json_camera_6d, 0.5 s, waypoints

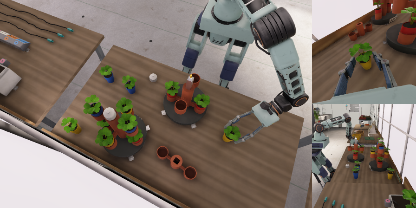R 347 129 893, -75 57 33, -45 -81 39, 64. Base. Camera 949, -5 -41 -91
{"arm": {"position": [0.347, 0.129, 0.893], "rotation": [-0.489, -0.140, -0.861, -0.447, -0.807, 0.385], "gripper": 0.064}, "base": [0.000, 0.000, 0.000]}

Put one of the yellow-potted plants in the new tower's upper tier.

{"arm": {"position": [0.343, 0.132, 0.894], "rotation": [-0.490, -0.139, -0.861, -0.448, -0.807, 0.385], "gripper": 0.047}, "base": [0.000, 0.000, 0.000]}
